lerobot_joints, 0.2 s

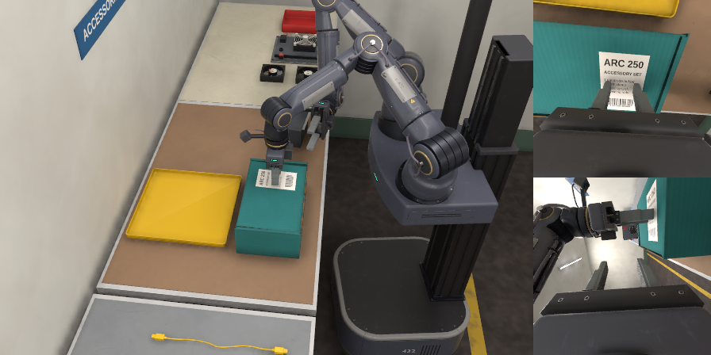R joints 16 49 10 135 106 65 -103, 377 10 176, 36 93 0, -1 0 -100, 50. L joints -61 80 -86 95 -116 -74 140, 483 99 112, 0 0 -100, -16 -99 0, 38. Torso joints 518. Base. Camera 551 1307 1199, -2 -74 -67, -100 4 0
{"right_j1.pos": 15.9, "right_j2.pos": 49.0, "right_j3.pos": 10.0, "right_j4.pos": 134.8, "right_j5.pos": 105.5, "right_j6.pos": 64.8, "right_j7.pos": -102.8, "right_grip.pos": 46, "left_j1.pos": -60.8, "left_j2.pos": 80.5, "left_j3.pos": -85.8, "left_j4.pos": 95.2, "left_j5.pos": -116.4, "left_j6.pos": -74.2, "left_j7.pos": 140.1, "left_grip.pos": 35, "t1.pos": 517.7, "forward.pos": 0.0, "left.pos": 0.0, "turn_left.pos": 0.0}

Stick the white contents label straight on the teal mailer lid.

{"right_j1.pos": 15.9, "right_j2.pos": 48.9, "right_j3.pos": 10.0, "right_j4.pos": 134.9, "right_j5.pos": 105.6, "right_j6.pos": 64.8, "right_j7.pos": -102.9, "right_grip.pos": 46, "left_j1.pos": -64.0, "left_j2.pos": 79.3, "left_j3.pos": -86.7, "left_j4.pos": 100.1, "left_j5.pos": -117.1, "left_j6.pos": -73.6, "left_j7.pos": 138.3, "left_grip.pos": 35, "t1.pos": 517.8, "forward.pos": 0.0, "left.pos": 0.0, "turn_left.pos": 0.0}
